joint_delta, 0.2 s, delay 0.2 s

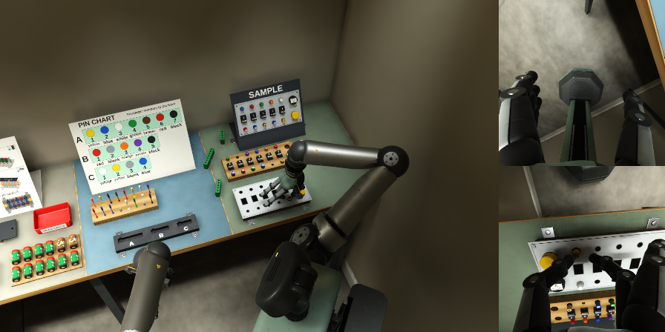R joints 45 135 -46 136 -68 27 69, 229 -504 920, 6 4 -100, 76 65 7, 22, tips 0 -21 145, 23 99 132, 0 19 146, -23 99 132. L joints 128 12 -112 102 -70 33 -92, 484 22 947, 0 0 -100, 0 -100 0, 126, tips 0 76 145, 23 -74 147, 0 -74 147, -23 -74 147. Torso joints 594. Base. Camera 4 425 2385, 23 -55 -80, -92 -38 0

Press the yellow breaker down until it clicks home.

R479469504502502477523499t500501500i500504496m500501500r500503497 L500498500498500501500500 B500500500
